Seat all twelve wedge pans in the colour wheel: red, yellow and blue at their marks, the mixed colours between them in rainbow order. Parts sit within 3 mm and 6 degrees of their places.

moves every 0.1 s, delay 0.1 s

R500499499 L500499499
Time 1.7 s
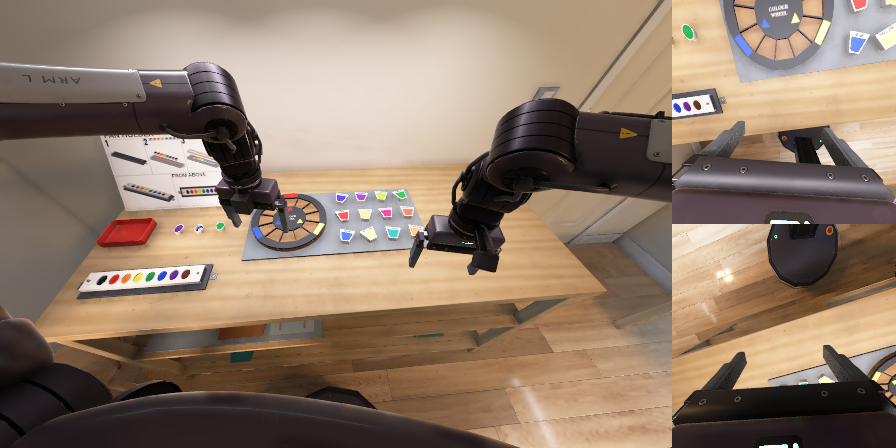C548 R555604311500600500401500514110e611521266 L455601337500600500599500486110e401514289 E508548

B500500503
B502499510
B504499520
B505498530
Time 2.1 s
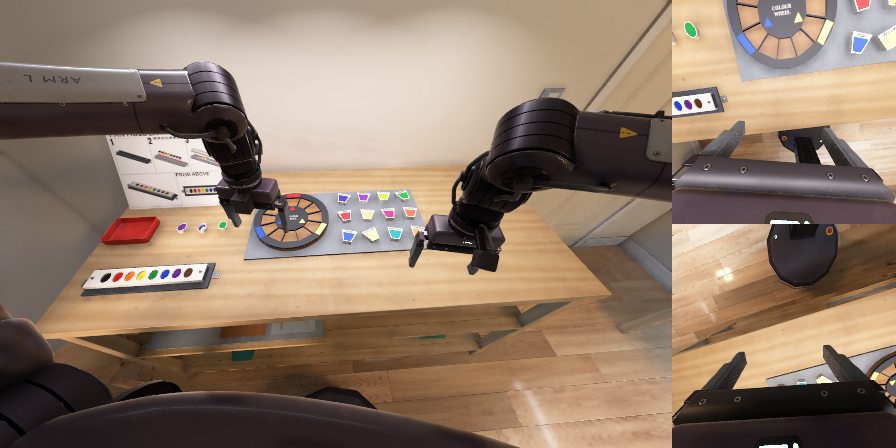C548 R555604312500600500401500514110e611521265 L455601337500600500599500486110e401514290 E508548

B506498540
B508498548
B510497556
B511497563
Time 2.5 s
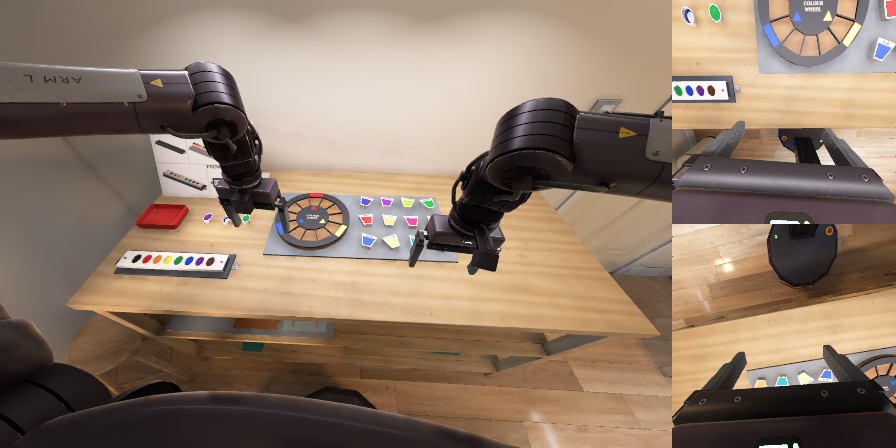C548 R555604312500600500401500514110e612521263 L455601337500600500599500486110e402514291 E508548

B511497568
B512496572
B513496575
B513496577
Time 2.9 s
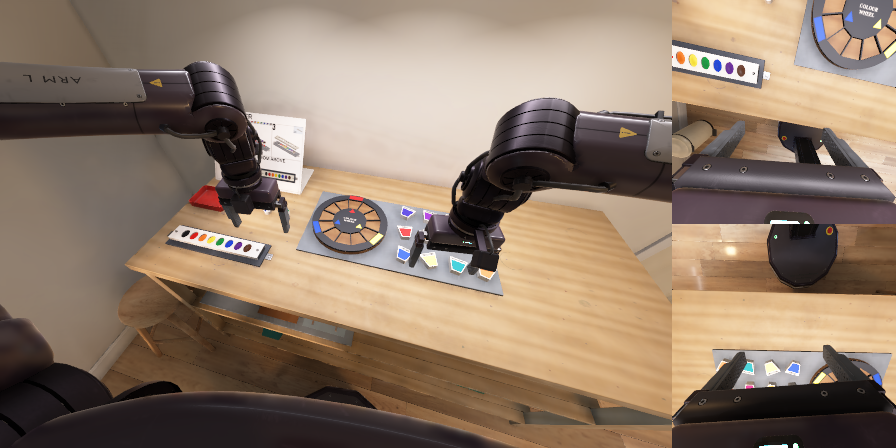C548 R555604311500600500401500514110e612521262 L455601337500600500599500486110e402514291 E508548

B513497577
B513497577
B513496575
B512496571
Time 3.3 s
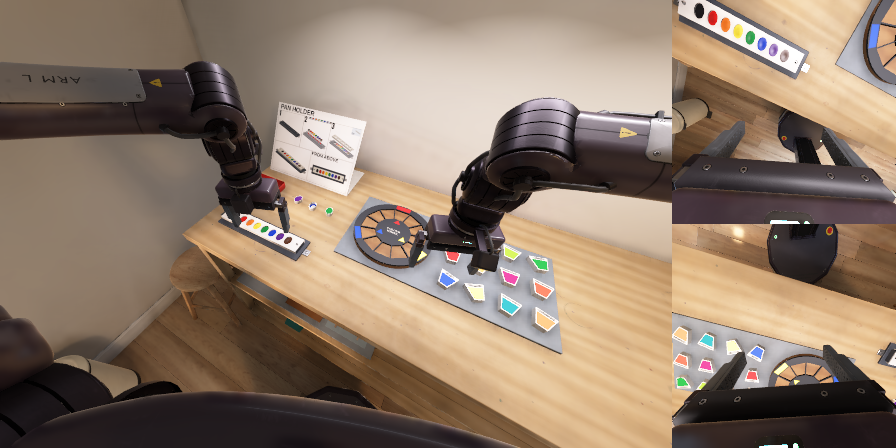C548 R555604311500600500401500514110e611520266 L455601337500600500599500486110e401514289 E508548

B511497566
B510497560
B509497554
B508498546
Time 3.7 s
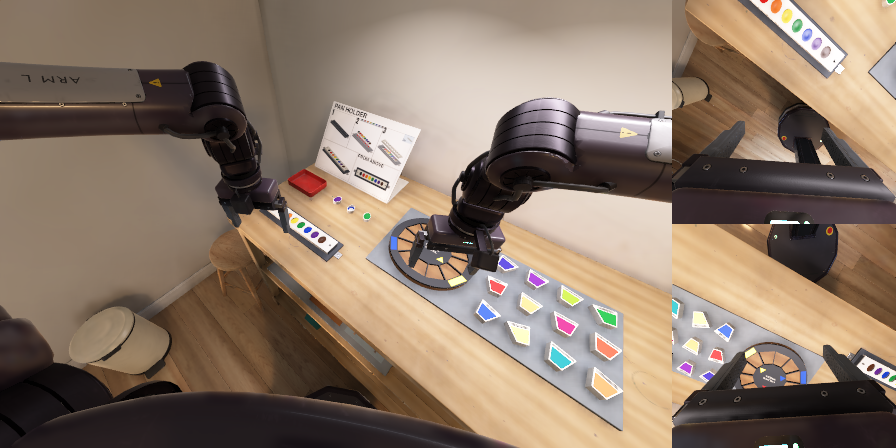C548 R555604311500600500401500514110e611520266 L455601337500600500599500486110e401514289 E508548

B506498537
B505498528
B503499518
R501500498 B501500508
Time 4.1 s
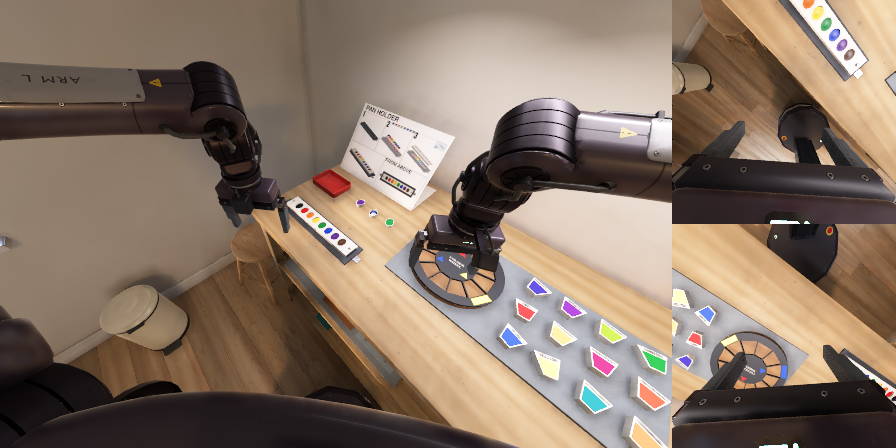C548 R555604311500600500401500514110e611520265 L455601337500600500599500486110e401514289 E508548

hold
hold
hold
L500500499
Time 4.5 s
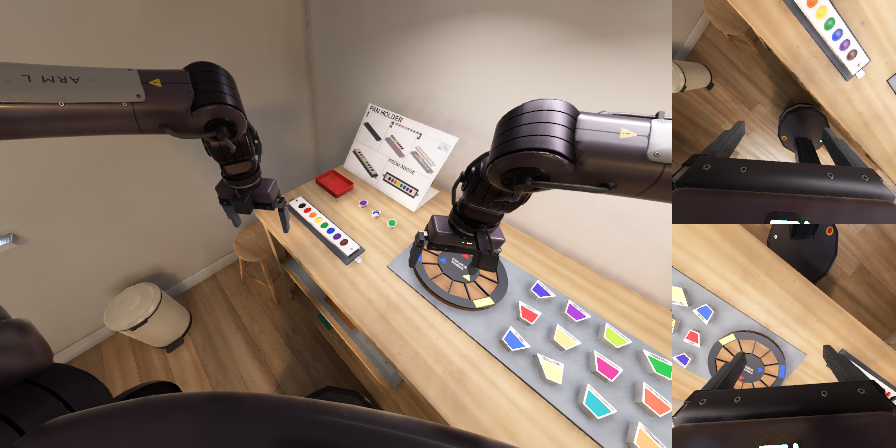C548 R555604311500600500401500514110e611521266 L455601337500600500599500486110e401514289 E508548

hold
hold
hold
hold
R500503499e499504502 L500503499e502504502
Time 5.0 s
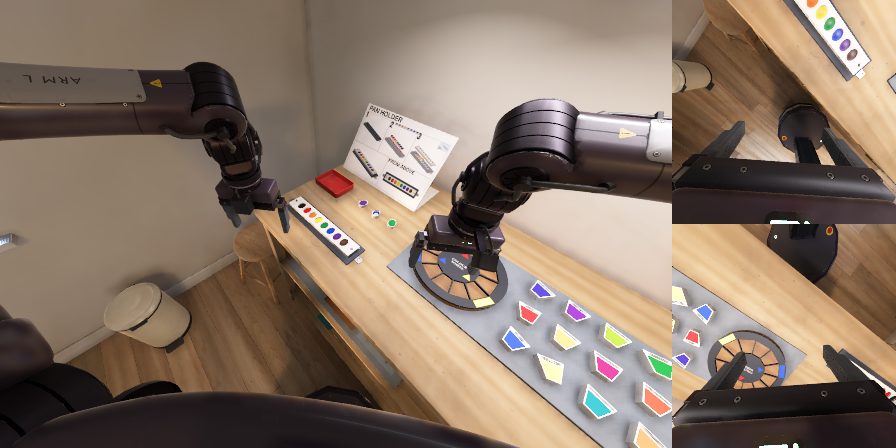C548 R555604311500600500401500514110e611521266 L455601337500600500599500486110e401514289 E508548

R500510499e499511502 L500510499e502511502
R500515499e499516502 L500515499e502516502
R500514499e499515501 L500514499e502515502
R500508499e499509501 L500508499e502509501
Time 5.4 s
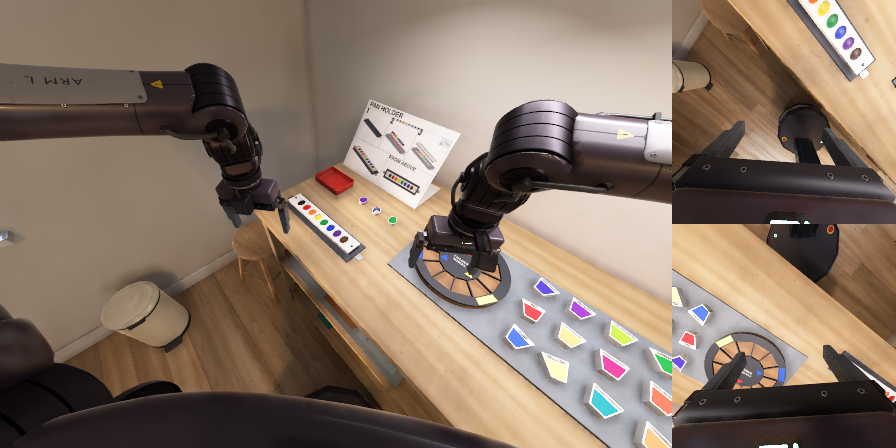C548 R555604311500600500401500514110e611521266 L455602337500600500599500486110e401515289 E508548

hold
hold
hold
hold
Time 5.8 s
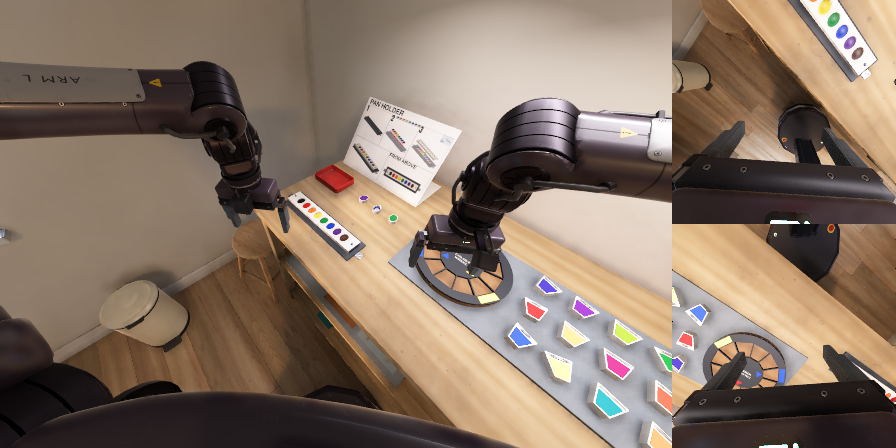C548 R555604311500600500401500514110e611521266 L455601337500600500599500486110e401514289 E508548

hold
E491500
E467501
E434502
E402504
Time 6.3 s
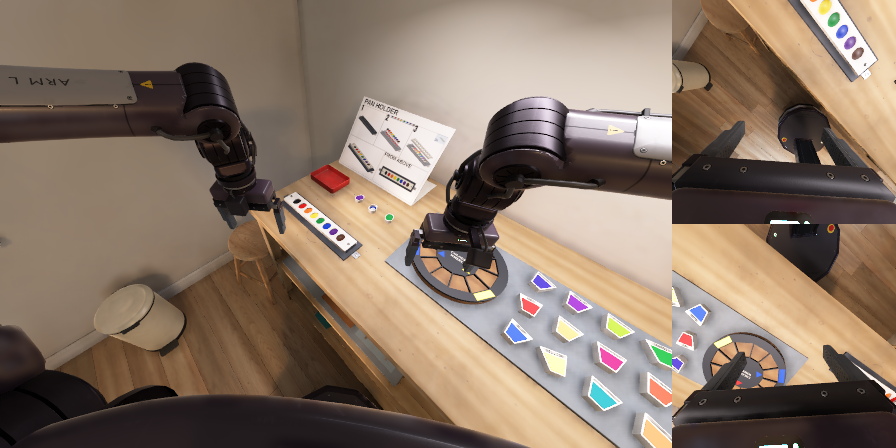C548 R548604315500600500400500506110e608520274 L447601333500600500600500494110e396514281 E504548

E380505
E370505
E376504
E396504
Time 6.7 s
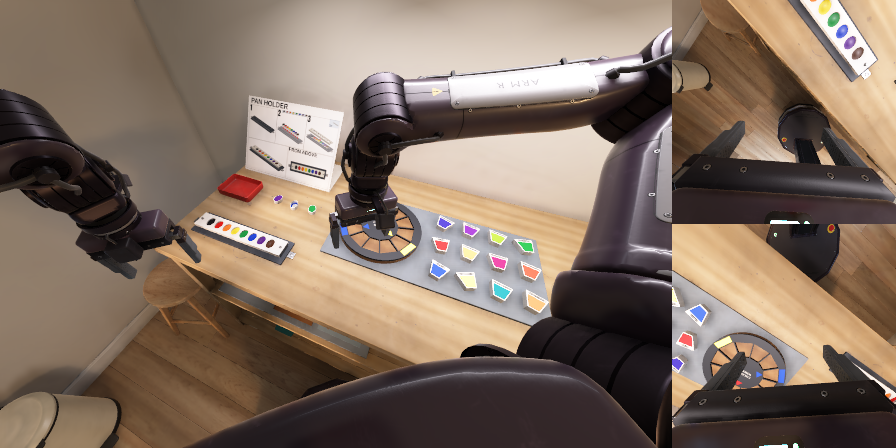C549 R499604328500600500410500456110e572520322 L403601294500600500590500544110e384514223 E474549

E429503
hold
hold
hold
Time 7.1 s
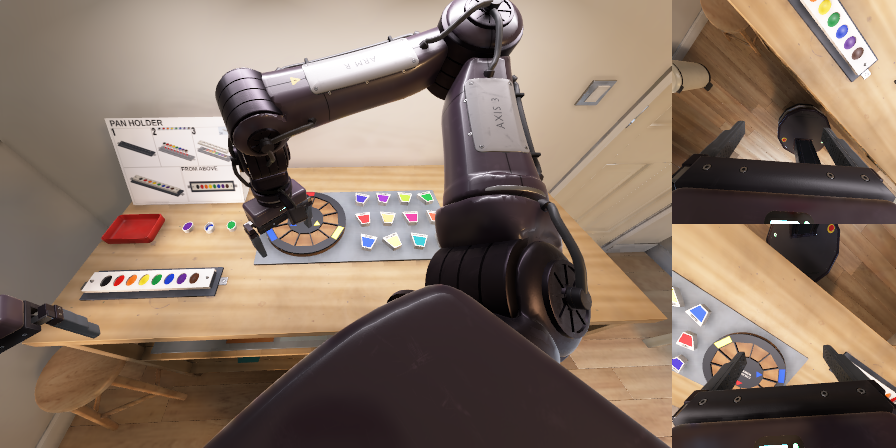C550 R470603324500600500427500432110e541520340 L388601263500600500573500569110e392514190 E457550

hold
hold
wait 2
R505502503500498500492
R509505508500495500478e507498499
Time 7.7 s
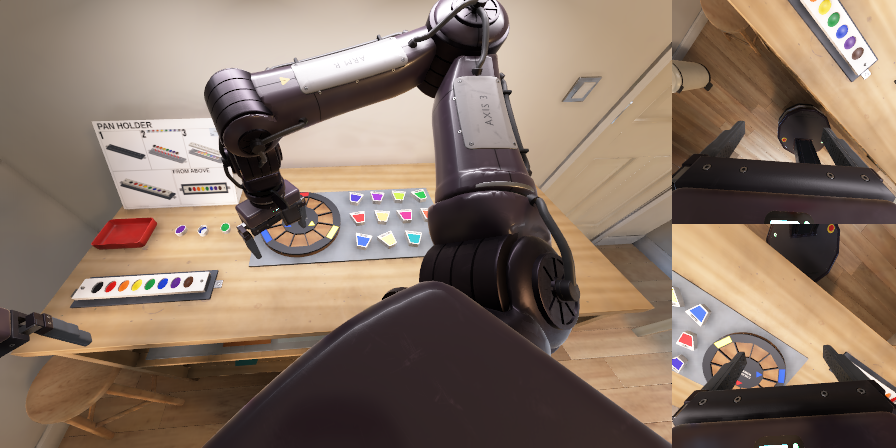C550 R469604324500600500429500430110e540520340 L388601261500600500572500570110e392514188 E456550

R516509516500491500500e515495497
R524513525500487500474e522500498
R532519534500482500500e530511501
R537523540500478501500e534516500
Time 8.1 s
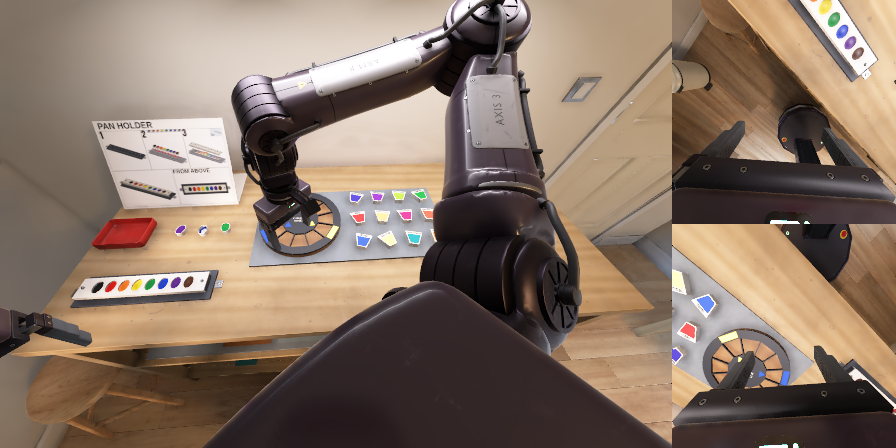C550 R477609333500600500441500419080e551521340 L388601261500600500572500570110e392514188 E456550

R540524543501476500500e534521500
R542525544501476500500e530521498
R542526544500476500500e528522497
R540524544501476500500e524527498
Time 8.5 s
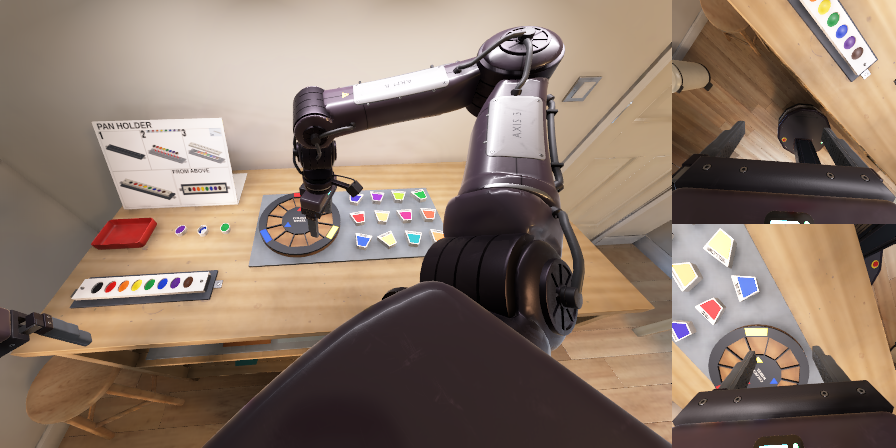C550 R492619350500600499469499405080e563528339 L388601261500600500572500570110e392514188 E456550

R540524543501476499500e520528498
R539524541501477499500e514525498
R534520535501480500500e509517498
R526515528501484500500e506513499
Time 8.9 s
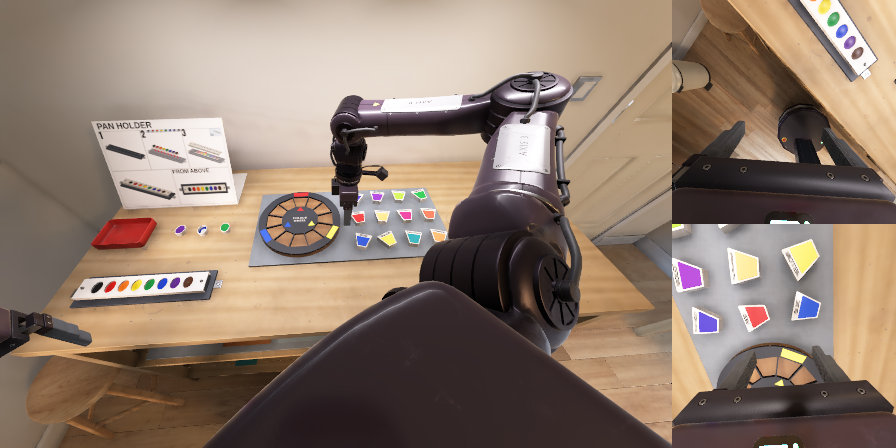C550 R512631371500600499509499400080e574542337 L388601261500600500572500570110e392514188 E456550

R517509519501490500500e500508501
R510505510501494499500
R504501504
R501499500501499500500
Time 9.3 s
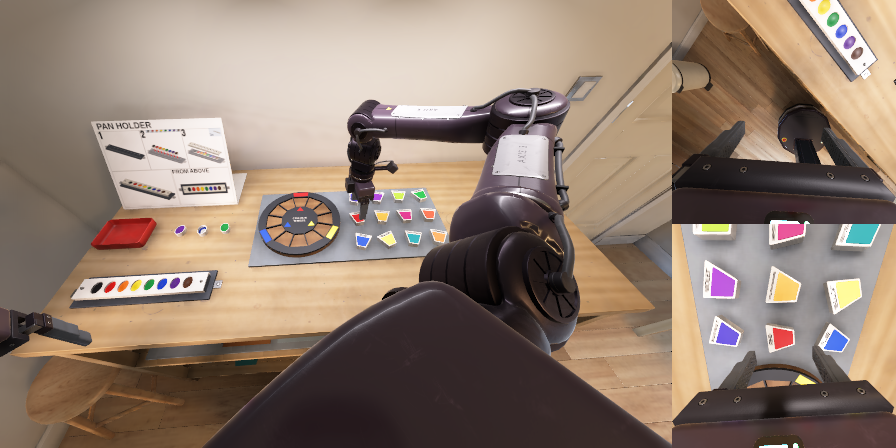C550 R518636379500600500524500403080e574544337 L388600261500600500572500570110e392514188 E456550

hold
hold
hold
hold
hold
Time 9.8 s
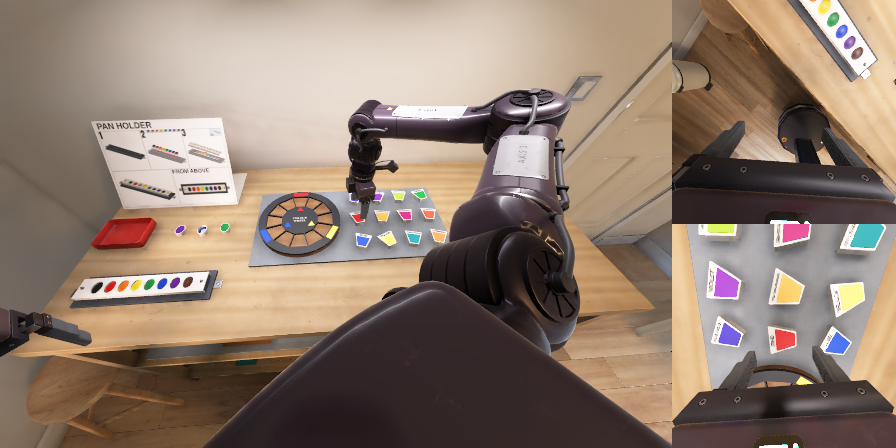C550 R519635379500600500524500403080e575544337 L388600261500600500572500570110e392514188 E456550

R499498497
hold
hold
hold
R501503499500501500481
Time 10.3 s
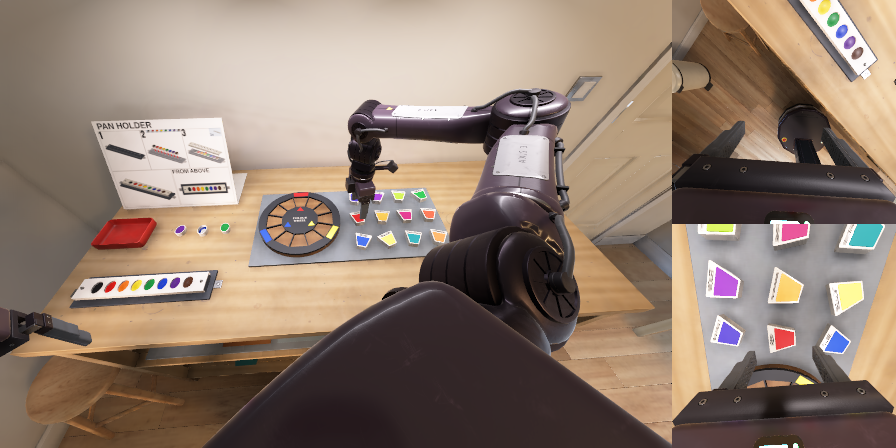C550 R518635379500600500524500403080e575544337 L388600261500600500572500570110e392514188 E456550

R502508500
R502513500500501500500
R502516500500501500500
R502514500500501500500
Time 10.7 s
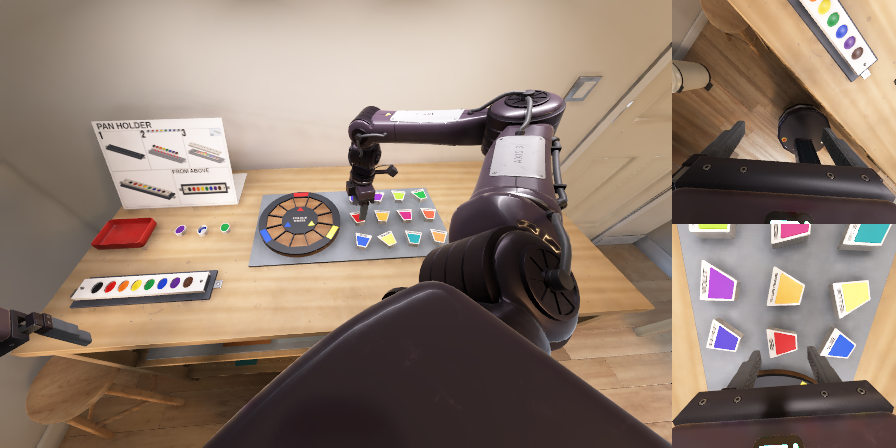C550 R519640379500600500523500403061e574545337 L388600261500600500572500570110e392514188 E456550

R502509500500501500500
R501504499
hold
hold
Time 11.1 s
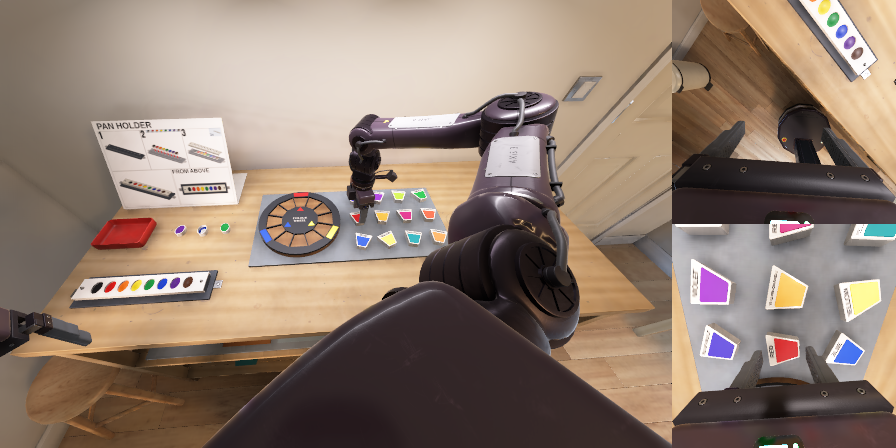C550 R520644380500600500522499402061e573546338 L388600261500600500572500570110e392514188 E456550

hold
R500504499e498505502
R499509499e496507503
R500513499e497506503
R500512500e496503503
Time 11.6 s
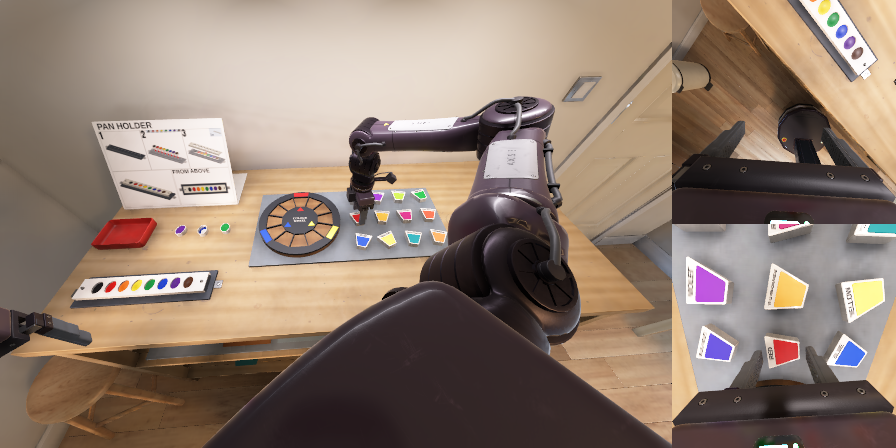C550 R519647380500600500522500402061e573549338 L388601261500600500572500570110e392514188 E456550

R500507498
R500501498
hold
R500499499501500500475
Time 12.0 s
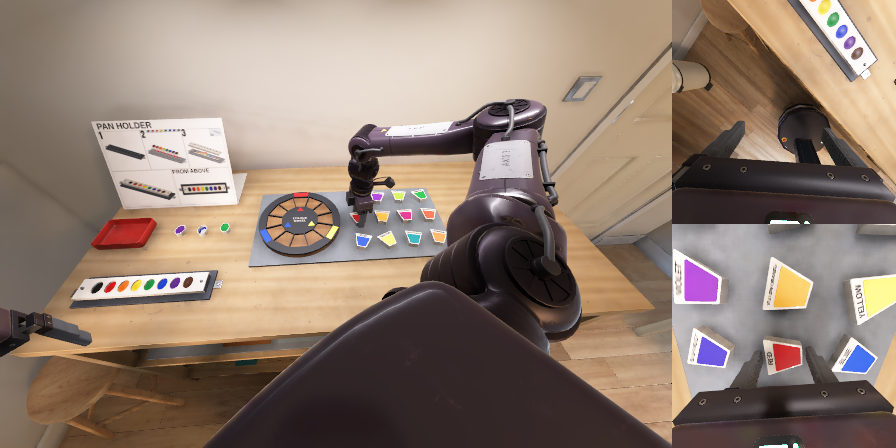C550 R519650380500600500522500402061e572549338 L388601261500600500572500570110e392514188 E456550

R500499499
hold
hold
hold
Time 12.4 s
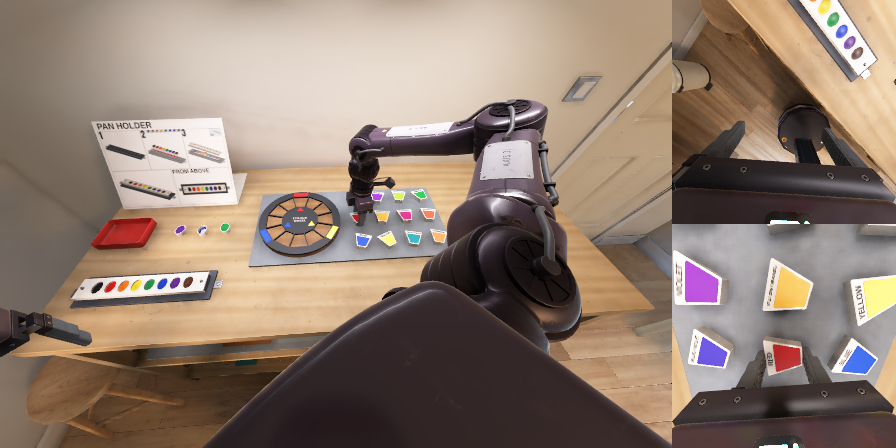C550 R519650380500600500522500402049e572549338 L388601261500600500572500570110e392514188 E456550

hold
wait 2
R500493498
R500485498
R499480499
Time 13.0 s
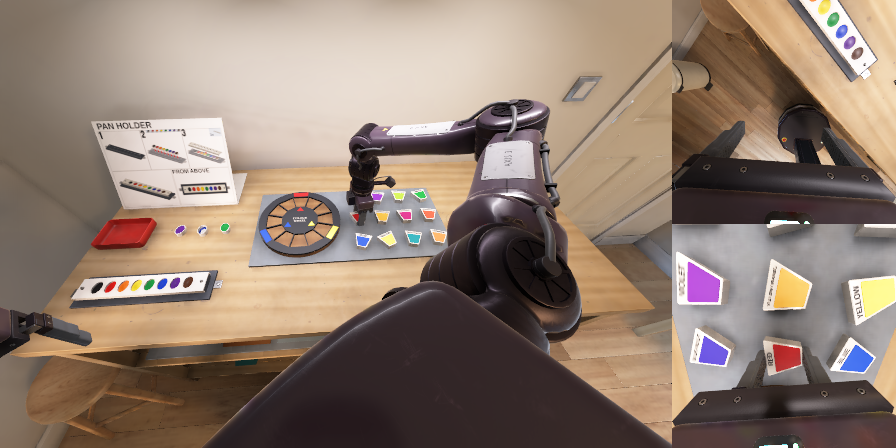C550 R519648380500600500522500402049e573549338 L388601261500600500572500570110e392514188 E456550

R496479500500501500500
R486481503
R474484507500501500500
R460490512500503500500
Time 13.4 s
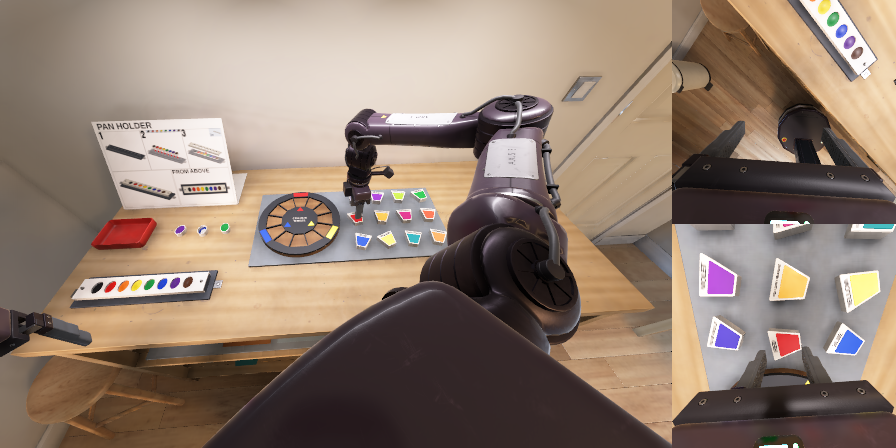C550 R513639382500600500520500402039e569546340 L388600261500600500572500570110e392514188 E456550

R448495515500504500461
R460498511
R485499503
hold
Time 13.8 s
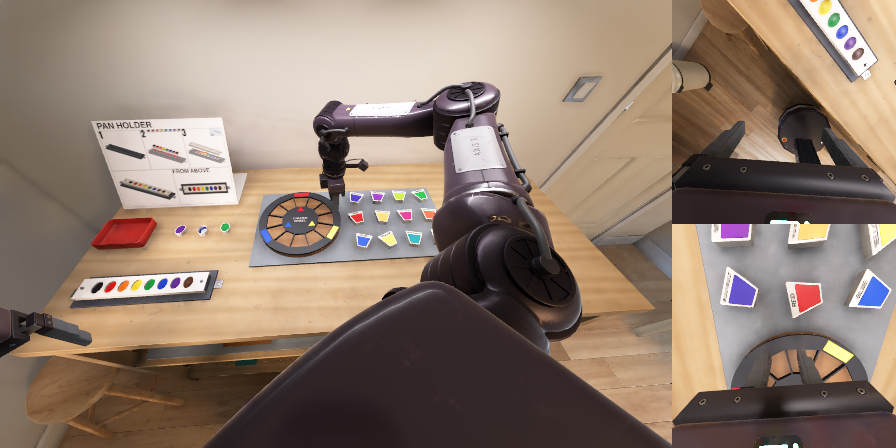C550 R498639386500600500517500401029e555545344 L388601261500600500572500570110e393514188 E456550

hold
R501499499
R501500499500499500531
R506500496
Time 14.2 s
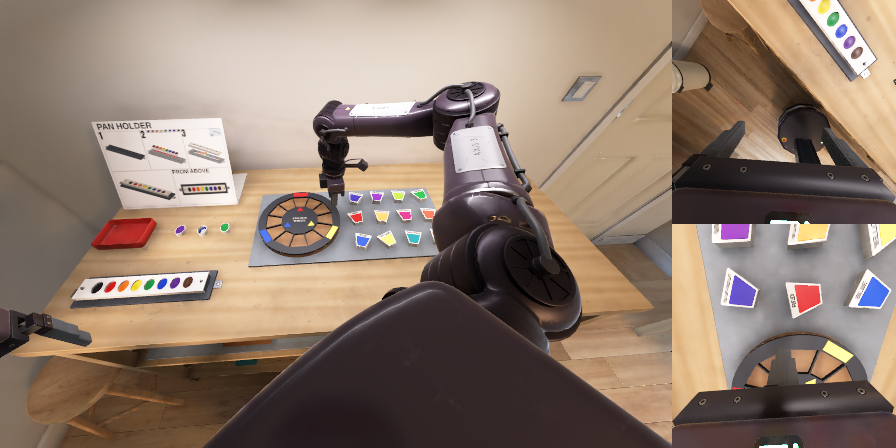C550 R498638387500600500517500402000e554545345 L388600261500600500572500570110e392514188 E456550

R516499493500497500540
R527498491500495500540
R533499489500494500540
R534499488500493500540
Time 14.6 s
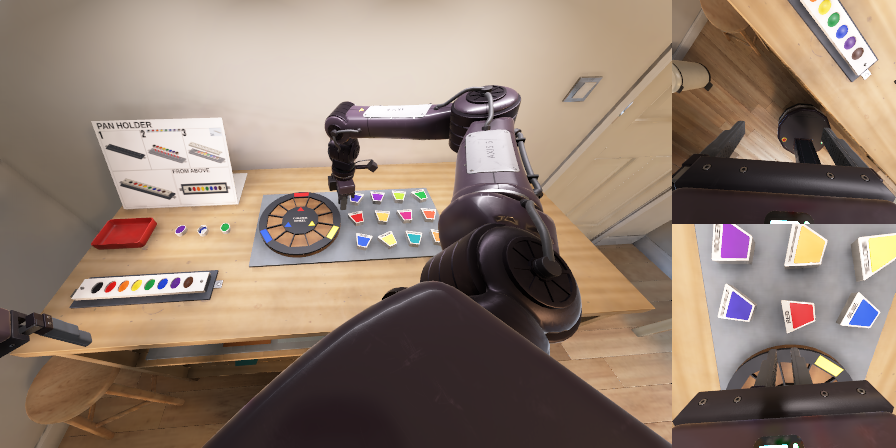C550 R507638384500600500522500403026e562545343 L388601261500600500572500570110e392514188 E456550

R529501490500494500527 L500500499
R520504493500496500500
R511507495500497500500
R504509497
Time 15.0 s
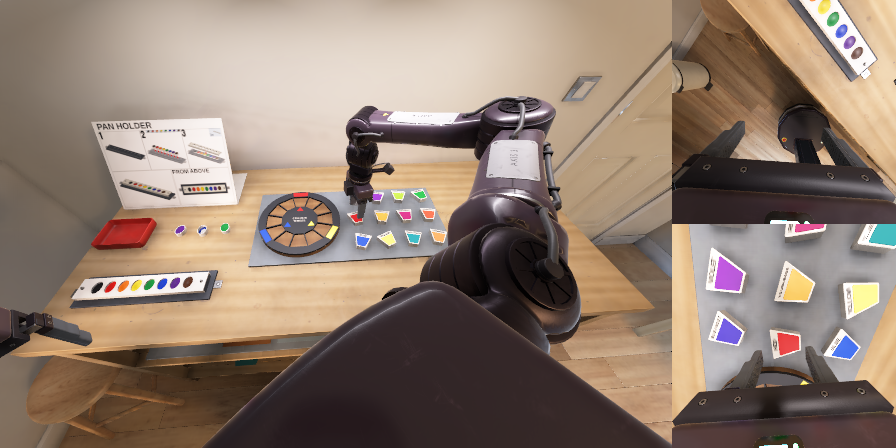C550 R517640381500600500530500405060e573548338 L388601261500600500572500570110e392514188 E456550

R501508498
R500506499
R501504499
hold
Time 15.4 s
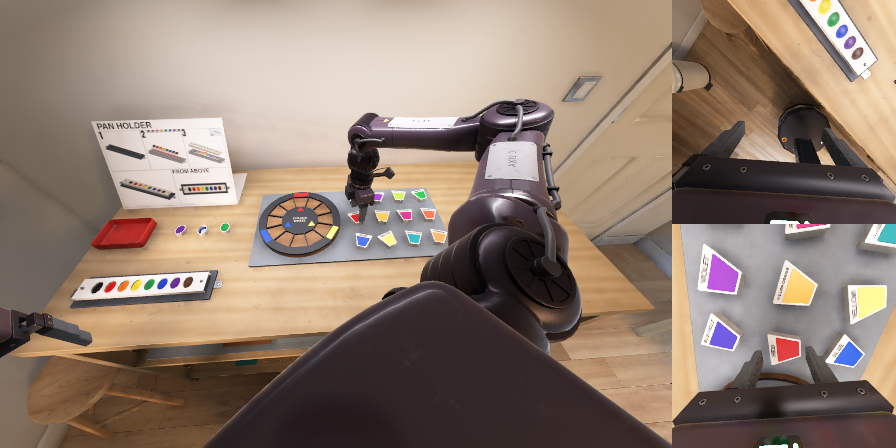C550 R518644380500600500531500405060e573549338 L388601261500600500572500570110e392514188 E456550

hold
hold
R499504497500501500500
R499510497
R499513498501501500500
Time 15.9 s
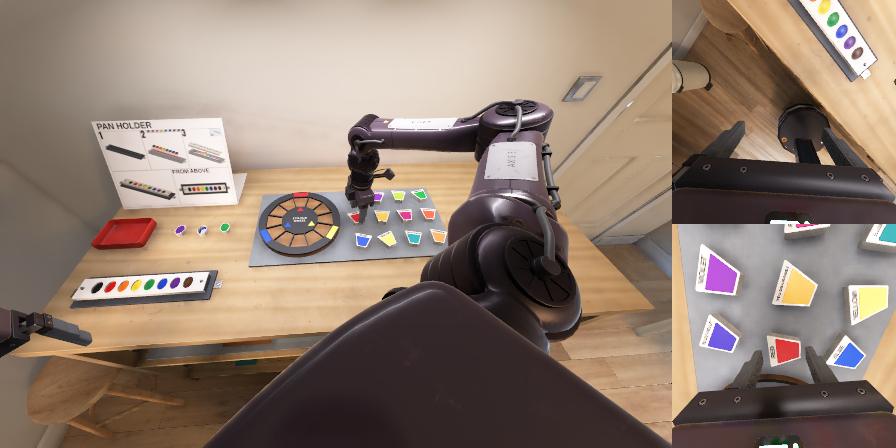C550 R518646380500600500530500405060e573549338 L388601261500600500572500570110e392514188 E456550

R500513498
R500507498500500500500
hold
hold
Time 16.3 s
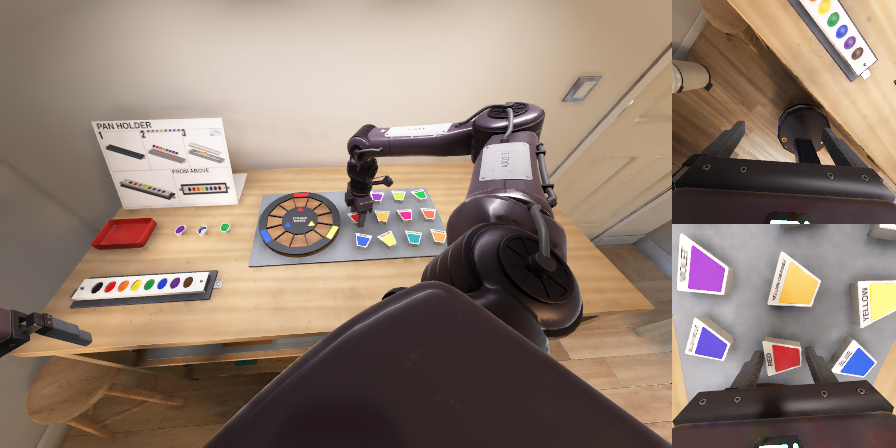C550 R518650380500600500530500404060e572550339 L388601261500600500572500570110e392514188 E456550

R500499499500500500475
hold
hold
hold
hold
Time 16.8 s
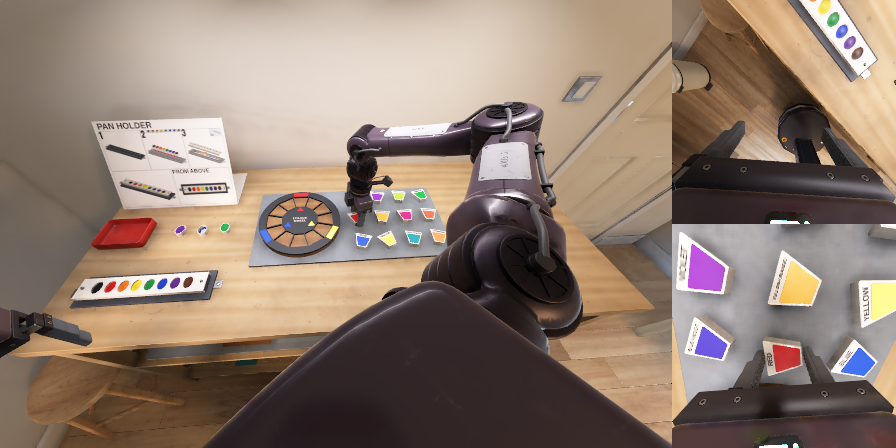C550 R518650380500600500530500404049e572550339 L388601261500600500572500570110e392514188 E456550

hold
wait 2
R500492498
R500485498
R499481499
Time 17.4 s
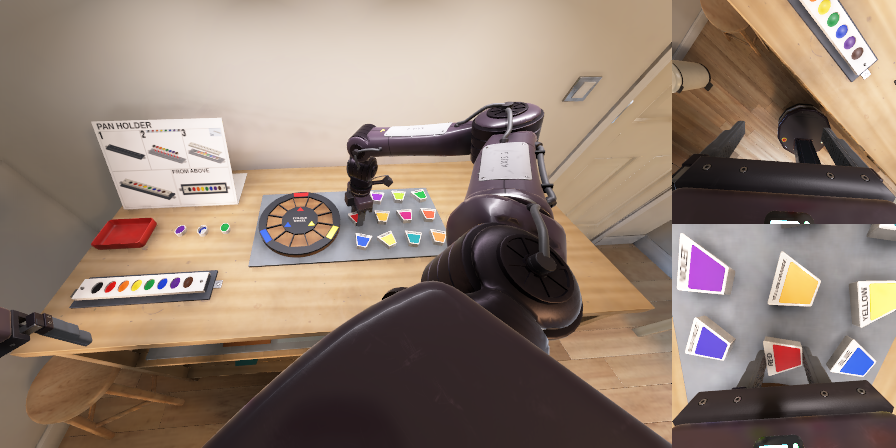C550 R518648380500600500530500404049e573550338 L388601261500600500572500570110e392514188 E456550

R496479500
R487480503500502500500e487492506
R476484506500503500500e476489511
R461490511500504500500e461490516
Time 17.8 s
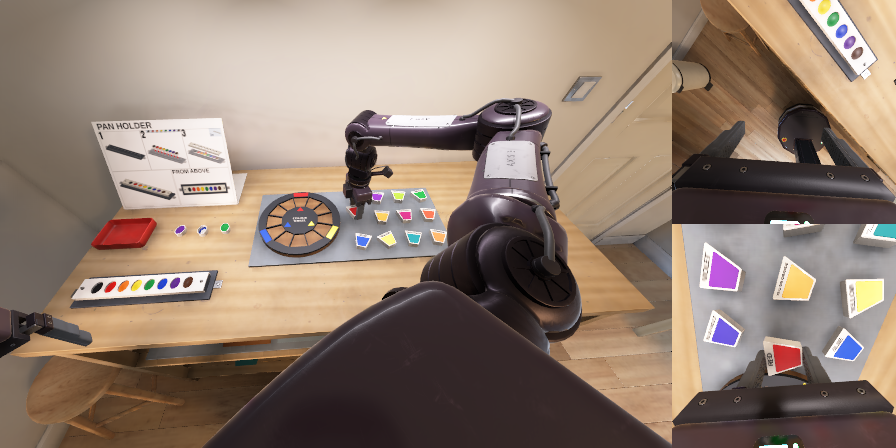C550 R514640381500600500528500404049e568547340 L388601261500600500572500570110e392514188 E456550

R449495516501506500500
R442497518501507500500
R440498517500507500500
R442499517500507500500
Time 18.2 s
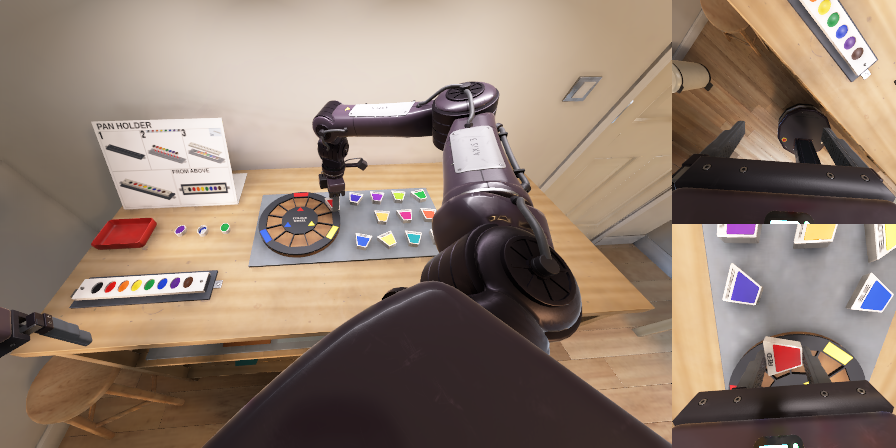C550 R494638388500600500520500402049e551545346 L388601261500600500572500570110e392514188 E456550

R446499516501506500500
R458500512501504500500
R470501508501503501500
R485501504501502501500
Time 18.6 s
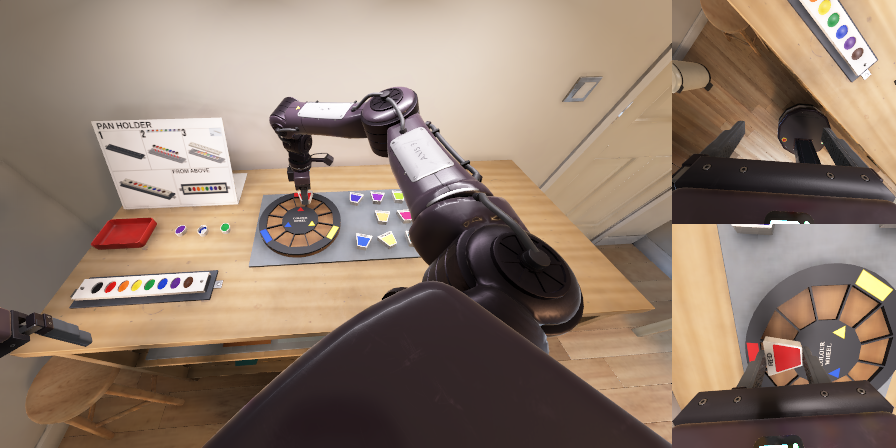C550 R470639395500600500511499401049e519549344 L388601261500600500572500570110e393514188 E456550

R496501501
R501501500
hold
hold
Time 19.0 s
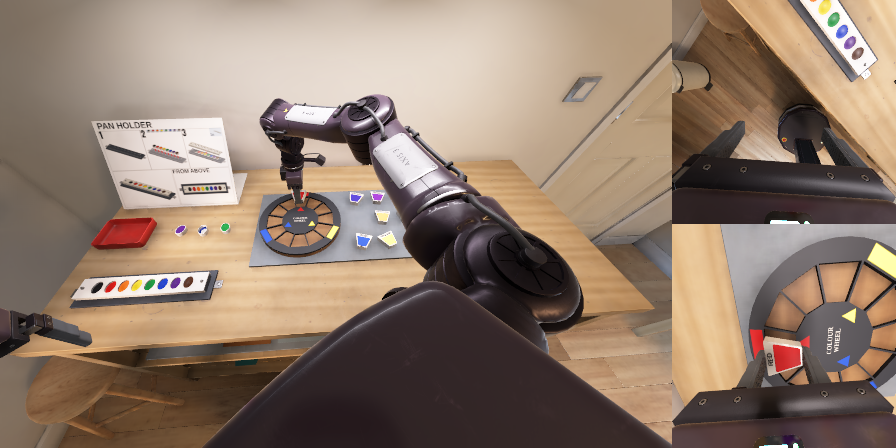C550 R466640397500600500510500400049e516550344 L388601261500600500572500570110e392514188 E456550

hold
hold
hold
R503499497
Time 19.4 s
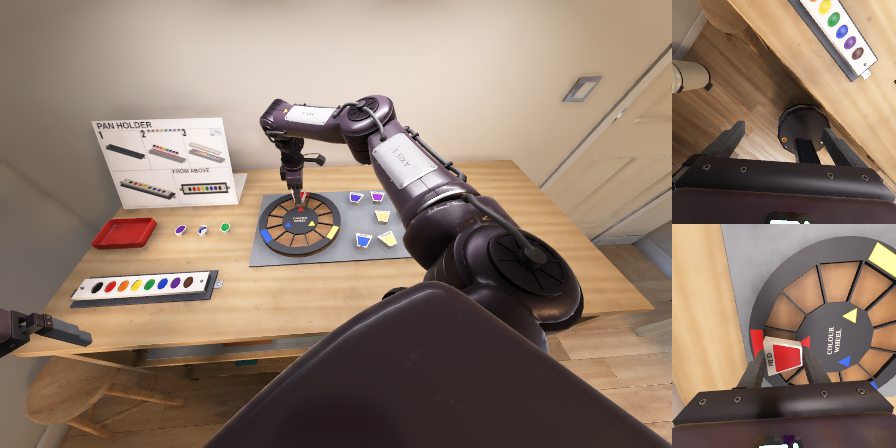C550 R466640397500600500510500400049e516550344 L388601261500600500572500570110e392514188 E456550

hold
hold
hold
R502499500500501500500
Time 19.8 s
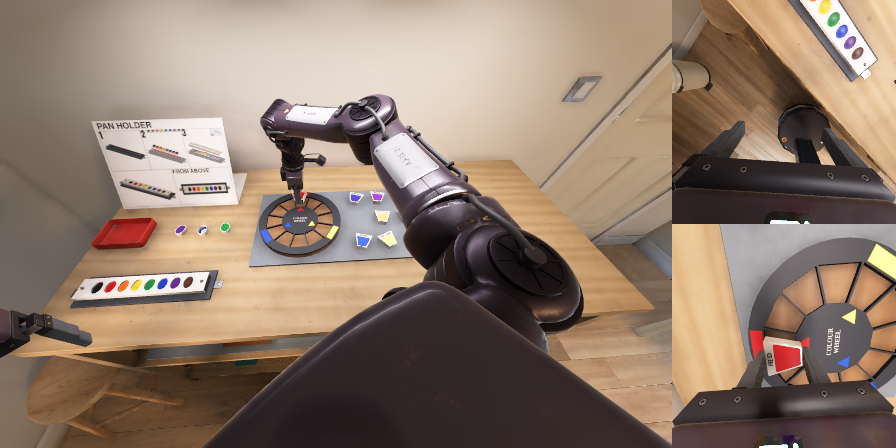C550 R467640396500600500510500400049e517550344 L388601261500600500572500570110e392514188 E456550

R503500501500502500500
R503501501500502500500
R503502500500502500500
R502505499
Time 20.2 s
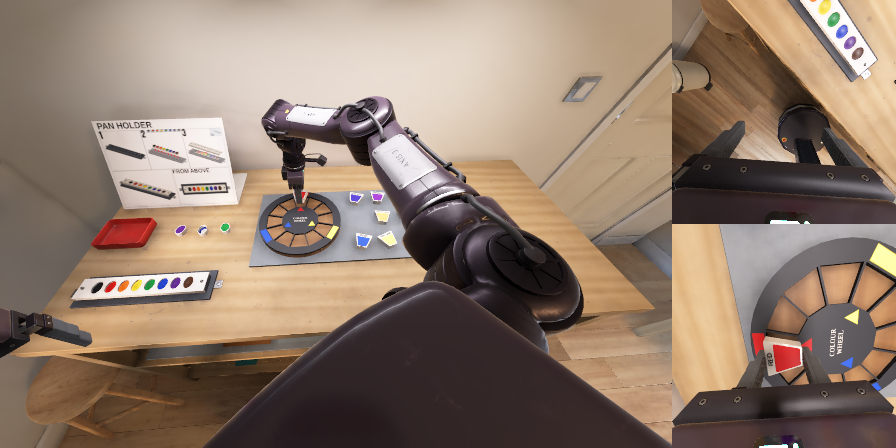C550 R468641398500600500507500400049e516551344 L388601261500600500572500570110e392514188 E456550

R501508499
R501508498
R501507498
R501506498
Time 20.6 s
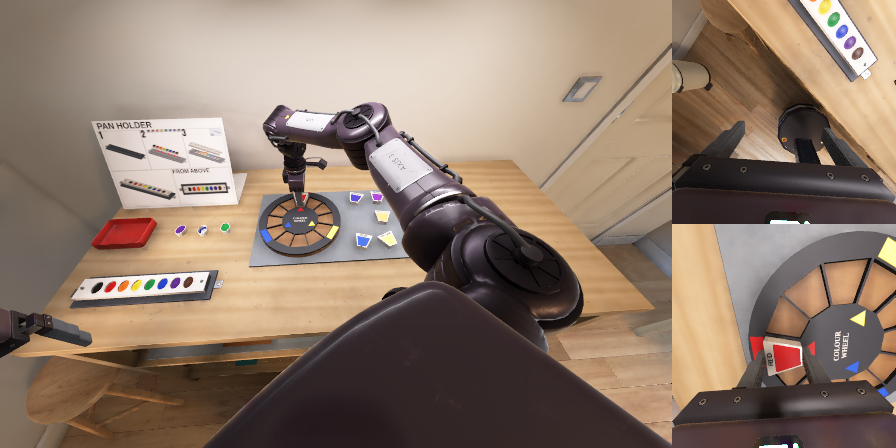C550 R467645398500600500506500400049e514553343 L388601261500600500572500570110e392514188 E456550

R501505498
hold
R502500498
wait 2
R502500498500500500512
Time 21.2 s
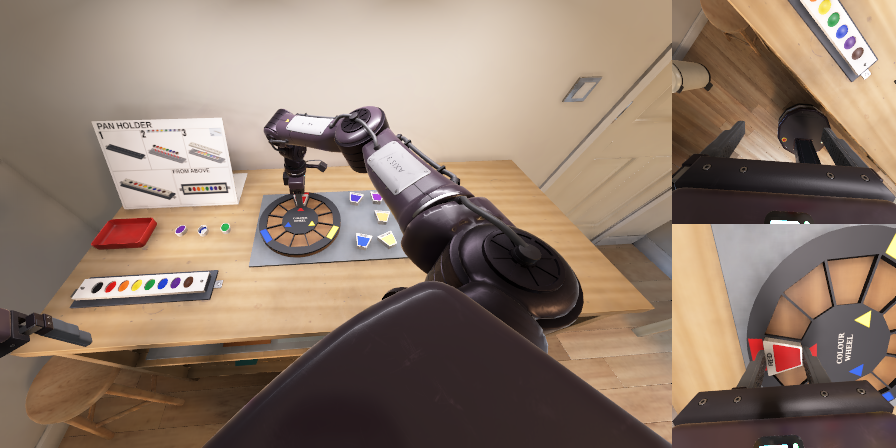C550 R467646398500600500506500400049e514554343 L388601261500600500572500570110e392514188 E456550

hold
hold
R501499498
R501495498
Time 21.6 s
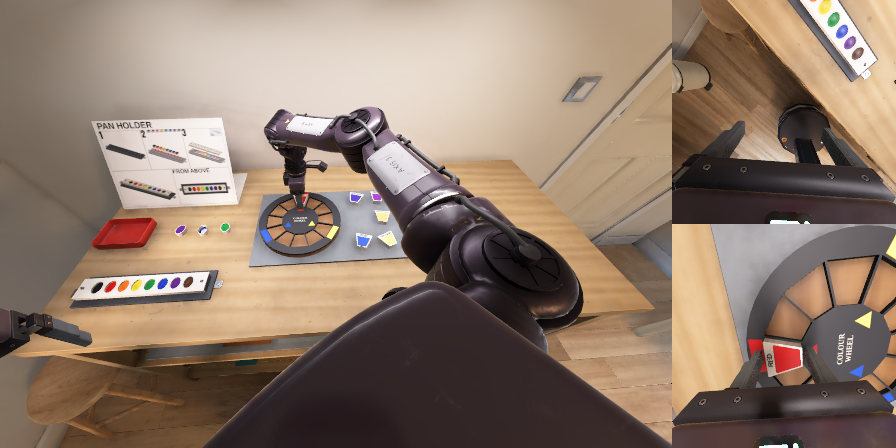C550 R468647398500600500506500400061e514554343 L388601261500600500572500570110e392514188 E456550

R501490497
R501486497
R502483497500499500500
R505485496500496500500e503488500
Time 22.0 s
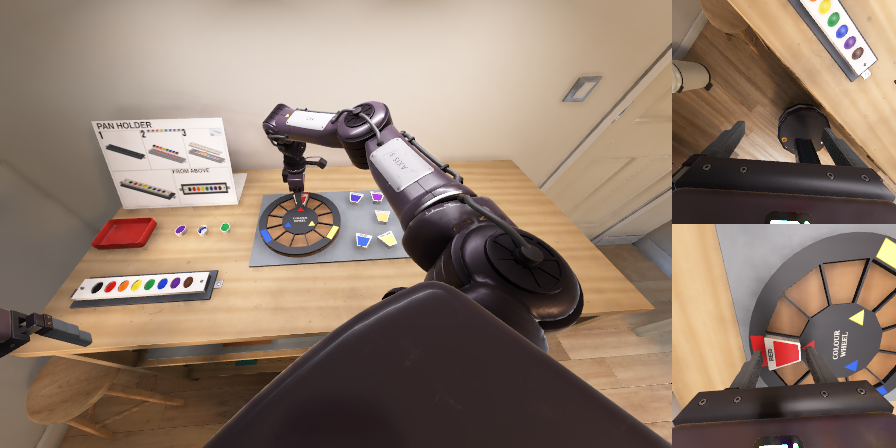C550 R467641398500600500507500400061e516551344 L388601261500600500572500570110e392514188 E456550

R509490494500491500500
R514494492500484500500
R518497489500476500500
R523499486500470500500
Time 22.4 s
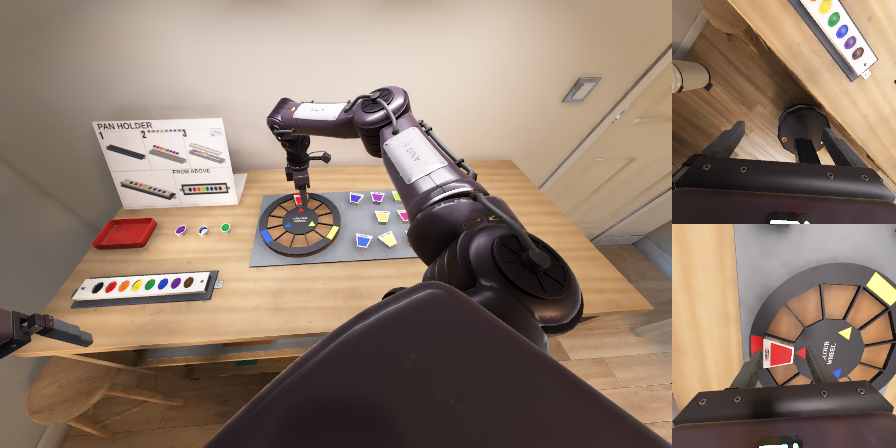C550 R473639395500600500531500405061e525546346 L388601261500600500572500570110e392514188 E456550

R527499484500465500500
R529499483500463500500
R529499483500462500500
R528500483500462500500
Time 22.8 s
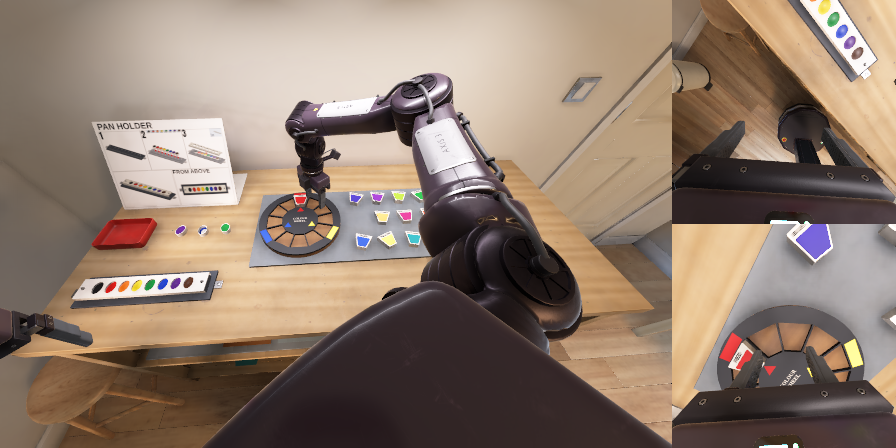C550 R485639388500600500577500437061e541542346 L388601261500600500572500570110e392514188 E456550

R528500483500462500500
R528499484500462499500
R528499483500462499500
R528499483500462500500e531507493
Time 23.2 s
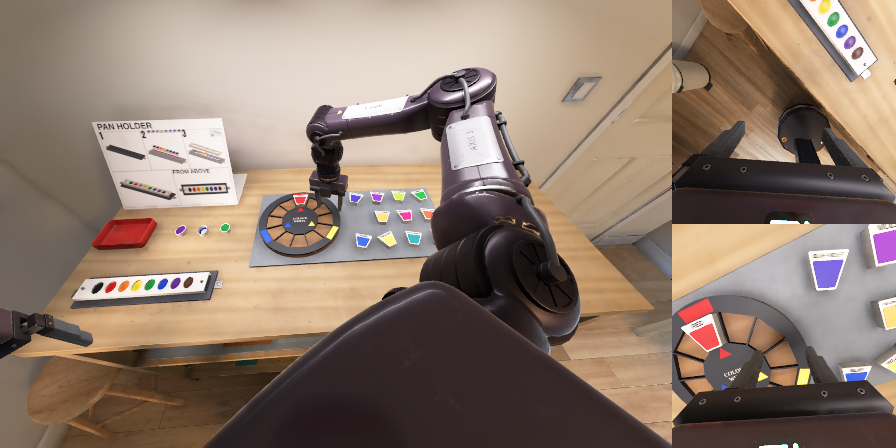C550 R496639382500600500599500483061e552540345 L388601261500600500572500570110e392514188 E456550

R529499483500462500500e530510492
R529499483500462500500
R528499484500461500500
R528499483500461499500
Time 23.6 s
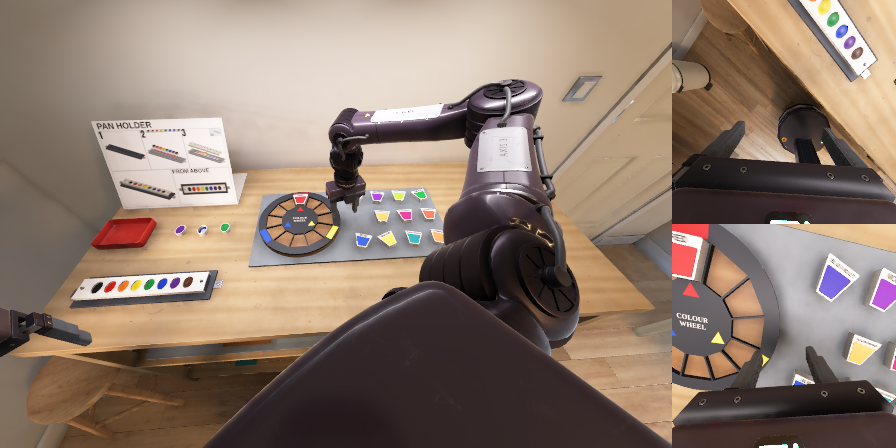C550 R510638374500600500588500548061e570543339 L388601261500600500572500570110e392514188 E456550

R528499483500462500500
R528499483500462500500
R528500483500461499500
R528499483500462499500
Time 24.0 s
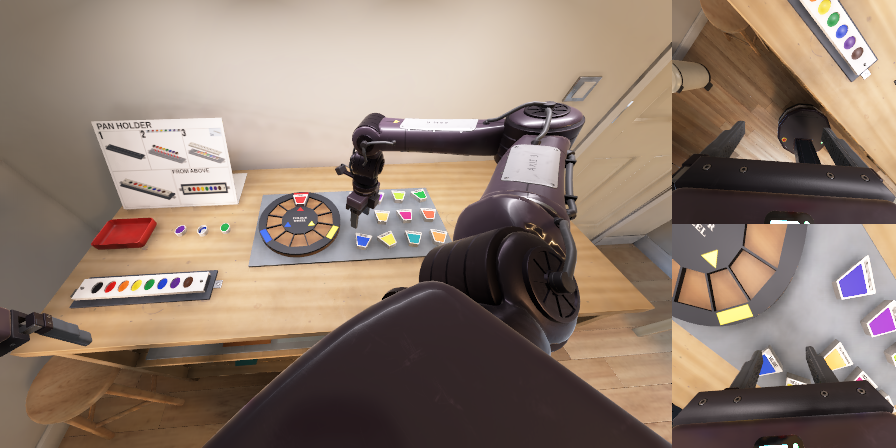C550 R522638367500600501545499589061e583550331 L388601261500600500572500570110e392514188 E456550

R528499483499462500500
R527500483499462500500e522511479 Le500500504
R527500483500462500500e521504479
R526500484500466499500e517500481
